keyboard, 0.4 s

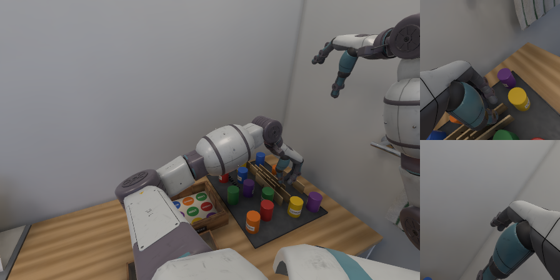R 370 124 645, -7 82 57, -11 -57 81, 119, tips 21 -14 152, 30 130 154, 6 130 155. L 288 521 614, -6 100 -3, -96 -7 -27, 12, tips 22 -42 153, 34 -74 155, 9 -74 154. Base. Camera 663, -1 48 88, 100 3 0

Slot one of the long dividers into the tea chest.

L> d19 f25 w17 q5 j1 thumb 0 1 0 index 0 -1 0
